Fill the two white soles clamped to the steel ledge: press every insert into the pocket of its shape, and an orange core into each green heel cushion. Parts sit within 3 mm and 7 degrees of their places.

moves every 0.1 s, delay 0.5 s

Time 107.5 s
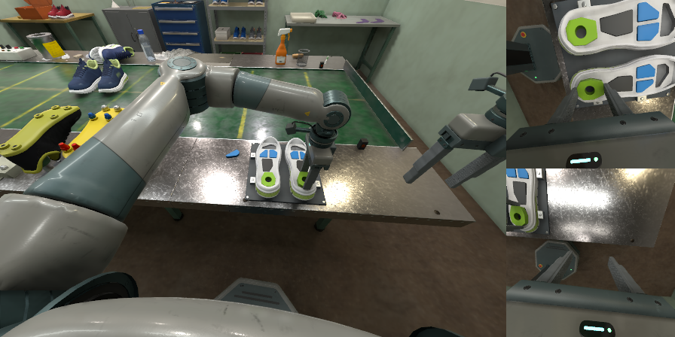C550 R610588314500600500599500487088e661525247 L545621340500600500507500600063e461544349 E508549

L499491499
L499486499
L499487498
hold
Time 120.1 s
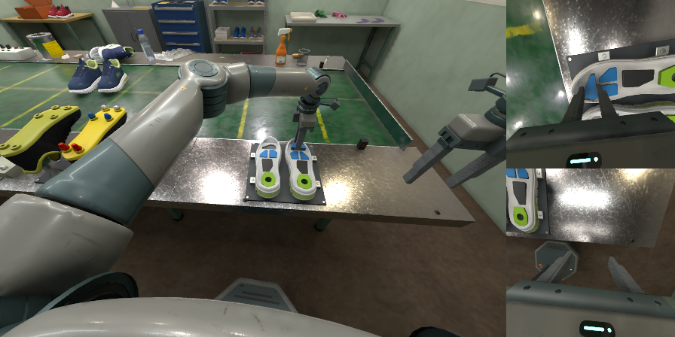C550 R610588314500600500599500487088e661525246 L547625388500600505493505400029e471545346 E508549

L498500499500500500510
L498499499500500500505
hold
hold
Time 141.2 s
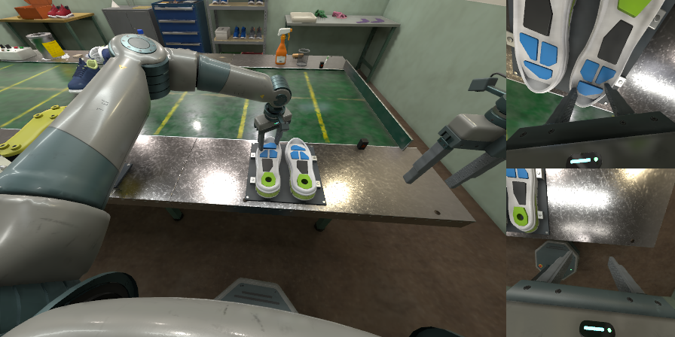C550 R610588314500600500599500486088e661525246 L516626389498598520410507457067e440534349 E508549

L503503500488501498500
L501501499
hold
L499499499500500500461
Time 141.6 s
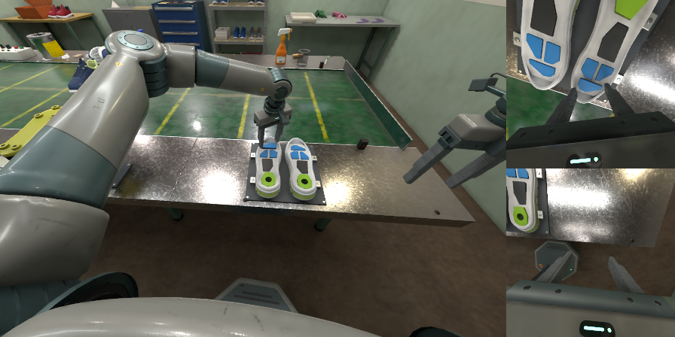C550 R610588314500600500599500487088e662525247 L517622390499599513410504456067e441535349 E508549

L499499499
hold
hold
hold
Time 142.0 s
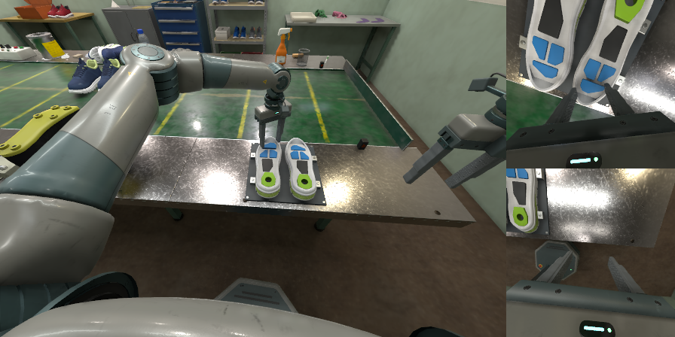C550 R610588314500600500599500487088e661525246 L518623390500600500410500457067e443539350 E508549

L498502499
L498506499
L498511499
L499513499
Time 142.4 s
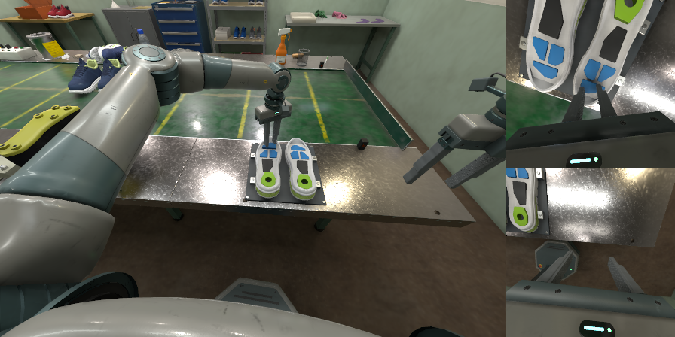C550 R610588314500600500599500486088e661525246 L518623390500600500410500457028e444539350 E508549

L499514499
L499514499
L499516499
L499520499
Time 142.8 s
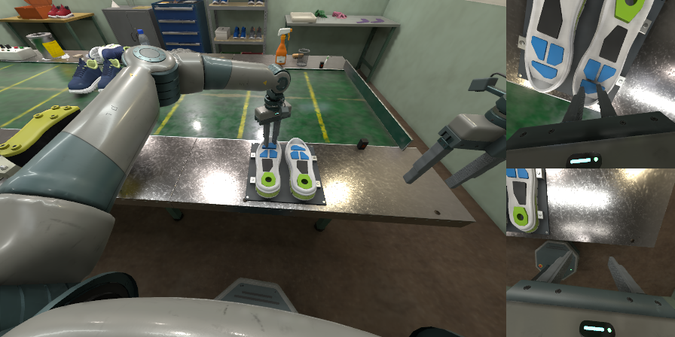C550 R610588314500600500599500487088e661525246 L517625390500600500410500457028e444540350 E508549

L499521499
hold
hold
L499509499
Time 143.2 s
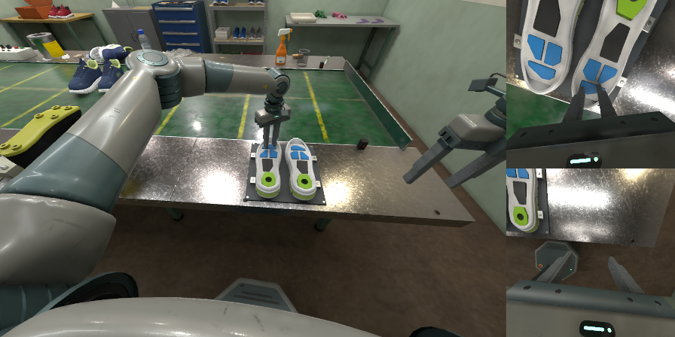C550 R610588314500600500599500486088e662525247 L518627391500600500410500457029e444542351 E508549

L499498499
L499493499
L499487499
L498474498
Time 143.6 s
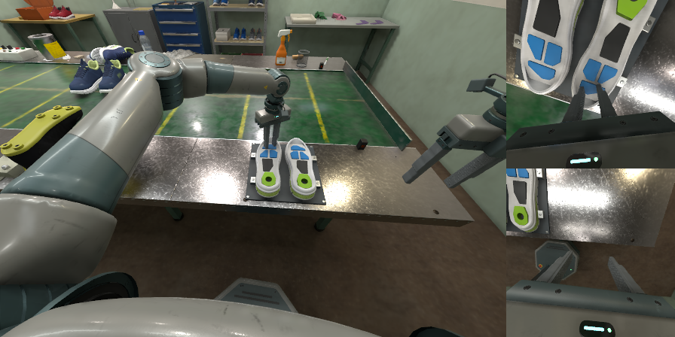C550 R610588315500600500599500486088e662525248 L518627392500600500410500457029e445542352 E508549

L494460497501499500500
L484448495500497500500
L471441494500496500500
L453436492500493500500
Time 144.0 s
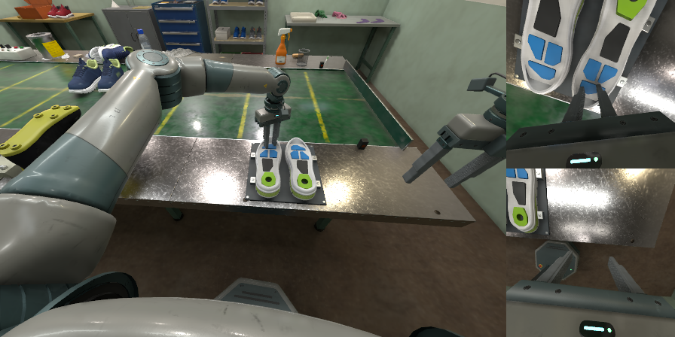C550 R610588314500600500599500486088e661525246 L518626390500600500410500457028e444541350 E508549

L436435489500491500500e442459485
L423437486500489500500
L416442484499488500507
L413455484499488500500
